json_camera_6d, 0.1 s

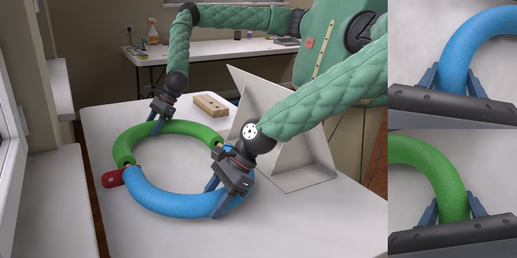R -166 4 1095, -49 87 8, -52 -37 77, 56. L 39 187 708, -54 82 18, -33 -40 85, 56. Base. Camera 497, 0 -90 -43
{"right": {"position": [-0.166, 0.004, 1.095], "rotation": [-0.699, -0.339, -0.629, -0.516, -0.369, 0.773], "gripper": 0.056}, "left": {"position": [0.039, 0.187, 0.708], "rotation": [-0.776, -0.396, -0.491, -0.332, -0.405, 0.852], "gripper": 0.056}, "base": [0.000, 0.000, 0.000]}

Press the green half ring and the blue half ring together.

{"right": {"position": [-0.166, 0.004, 1.095], "rotation": [-0.699, -0.339, -0.630, -0.516, -0.370, 0.772], "gripper": 0.046}, "left": {"position": [0.038, 0.187, 0.708], "rotation": [-0.775, -0.396, -0.493, -0.332, -0.408, 0.850], "gripper": 0.047}, "base": [0.000, 0.000, 0.000]}
